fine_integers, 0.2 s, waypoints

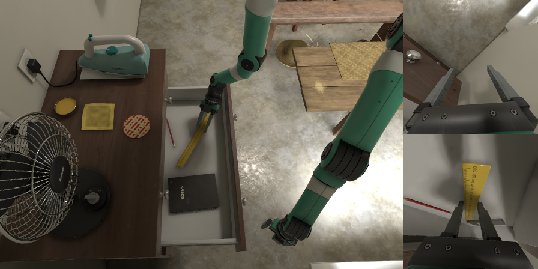R 168 -253 23, 63 11 -77, -18 98 0, 33. L 378 261 92, 0 0 -100, 0 100 0, 80. Base. Camera 619 103 1081, -36 -28 -89, -63 78 1
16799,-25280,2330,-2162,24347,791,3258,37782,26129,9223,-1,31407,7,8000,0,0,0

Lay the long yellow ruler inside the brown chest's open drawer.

16820,-25477,1632,-2185,24355,754,2260,37783,26134,9222,-2,31401,10,8000,-1,4,1
